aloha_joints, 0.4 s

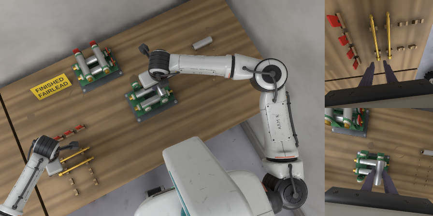R joints 105 14 -103 81 -79 81 -123, 512 -31 135, 8 1 -100, 16 -99 0, 29. L joints 89 77 -100 116 72 -95 -41, 366 454 49, -5 34 -94, -99 -15 0, 33. Torso joints 375. Base. Camera 187 57 1128, 23 -7 -97, -32 -95 -1
[1.556, 1.347, -1.747, 2.023, 1.253, -1.659, -0.724, 0.26, 1.826, 0.240, -1.795, 1.421, -1.373, 1.408, -2.152, 0.23, 0.375, 0.000, 0.000, 0.000]

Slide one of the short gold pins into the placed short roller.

[1.579, 1.327, -1.846, 2.013, 1.224, -1.601, -0.693, 0.26, 1.819, 0.229, -1.814, 1.405, -1.349, 1.404, -2.165, 0.15, 0.375, 0.000, 0.000, 0.000]
